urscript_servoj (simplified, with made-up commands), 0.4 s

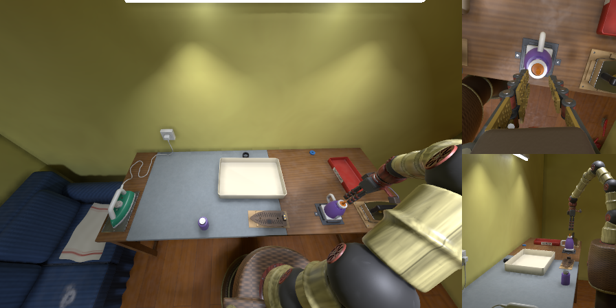R joints 47 13 26 96 2 45 -66, 411 -393 242, 3 1 -100, 30 -96 0, 34. Torso joints 280. Base. Camera 52 198 967, 64 3 -77, 5 -100 0
servoj([0.8231, 0.2193, 0.4452, 1.6828, 0.0431, 0.7788, -1.1536])
rq_move(189)
set_torso([0.280])
set_base([0.000, 0.000, 0.0000])

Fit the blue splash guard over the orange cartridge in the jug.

servoj([0.8241, 0.2221, 0.4447, 1.6801, 0.0439, 0.7802, -1.1548])
set_base([0.008, -0.073, -0.0016])
